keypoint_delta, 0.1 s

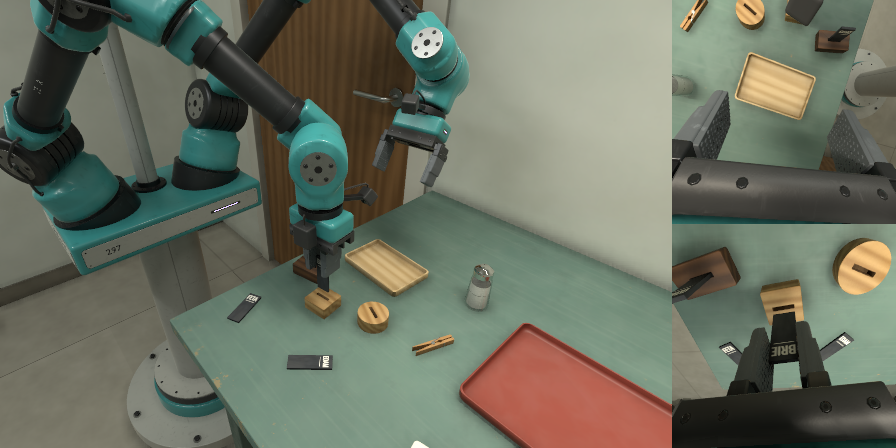R -24 413 534, 1 100 0, 76 -1 -65, 24. L 124 307 674, -37 83 -41, -75 0 66, 94. Camera 1313, 0 53 85, 100 0 0

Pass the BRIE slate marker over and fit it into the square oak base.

R499505500508500493492500506 L500500500
